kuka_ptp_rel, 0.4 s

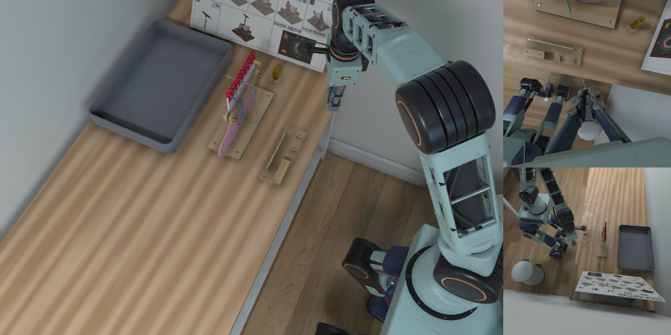R joints 4 25 -45 105 20 58 95, 384 -293 909, 0 0 -100, 47 -88 0, 7. Torso joints 254. Base. Camera 262 346 1825, 22 -39 -89, -90 -44 -3

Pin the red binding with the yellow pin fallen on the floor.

PTP_REL {A1 -14.53, A2 3.31, A3 -10.24, A4 -5.48, A5 4.89, A6 7.27, A7 17.75}
GRIP(0.5)
